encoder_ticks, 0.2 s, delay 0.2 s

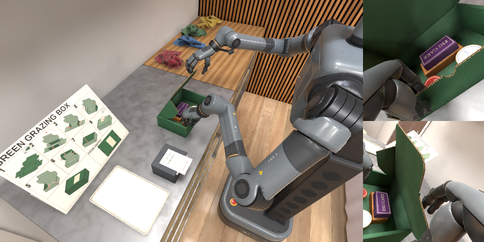R joints 20 52 -24 120 61 -54 -3, 570 -138 991, 18 20 -96, 65 71 27, 60, tips 17 8 123, 27 83 125, 6 86 124, -16 87 121. L joints 17 39 -53 118 3 -77 64, 492 94 849, -1 1 -100, -100 2 1, 0, tips 17 -40 123, 24 -53 124, 6 -53 124, -14 -42 56. Torso joints 694. Base. Camera 258 657 1555, 30 -59 -75, -89 -45 -1
2271,2641,1779,3414,2742,1438,2019,60,17,8,123,27,83,125,6,86,124,-16,87,121,2236,2488,1445,3390,2082,1173,2777,0,17,-40,123,24,-53,124,6,-53,124,-14,-42,56,694,0,0,2048

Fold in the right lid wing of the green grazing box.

2376,2579,1722,3494,2483,1250,2374,60,17,8,123,27,84,125,6,86,124,-16,86,121,2236,2487,1445,3387,2082,1175,2779,0,23,-69,108,23,-40,117,6,-39,117,-13,-42,56,694,0,0,2048
